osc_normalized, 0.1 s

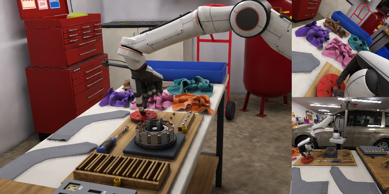R 817 -26 68, 0 -1 -100, 32 -95 1, 5, tips 21 47 176, 23 85 178, 8 62 105, -14 57 94, -31 56 84. Base. Camera 10 933 506, 61 -74 -30, -78 -63 -4

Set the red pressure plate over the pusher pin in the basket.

[-0.001, 0.000, -0.012, 0.000, 0.000, 0.000, 0.84, 0.000, -0.012, 0.000, 0.001, 0.010, 0.000, 0.000, 0.000, 0.000, 0.000, 0.000, 0.000, 0.000, 0.000, 0.000, 0.000, 0.000, 0.000]
